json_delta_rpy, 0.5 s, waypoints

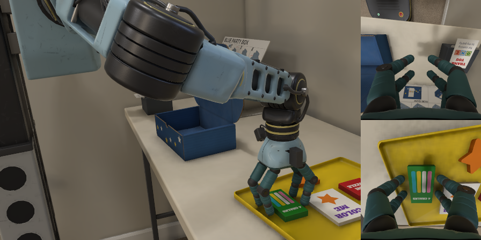R 387 -377 21, 0 0 -100, 100 -6 0, 61, tips 19 -39 131, 19 38 131, -19 38 131, -19 -38 131. L 354 334 187, 0 0 -100, 1 100 0, 25, tips 19 21 131, 19 -21 131, -19 -21 131, -19 21 131. Base. Camera 15 -870 389, 32 90 -30, 93 -36 -9

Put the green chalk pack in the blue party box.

{"right": {"position": {"x": 0.6, "y": -0.1, "z": -0.3}, "grip": 0.27, "thumb": {"thumb_x": 0.0, "thumb_y": 14.6, "thumb_z": -1.8}, "index": {"index_x": 0.0, "index_y": -19.5, "index_z": -2.6}, "middle": {"middle_x": 0.0, "middle_y": -19.4, "middle_z": -2.7}, "ring": {"ring_x": 0.0, "ring_y": 19.5, "ring_z": -2.7}}, "left": {"position": {"x": -0.1, "y": 0.1, "z": -0.4}, "thumb": {"thumb_x": 0.0, "thumb_y": -0.1, "thumb_z": 0.3}, "index": {"index_x": 0.0, "index_y": -0.3, "index_z": 0.3}, "middle": {"middle_x": 0.0, "middle_y": 0.3, "middle_z": 0.2}, "ring": {"ring_x": 0.0, "ring_y": 0.4, "ring_z": 0.1}}, "base": {"forward": -0.1, "left": 0.1, "turn_left": 0.0}}
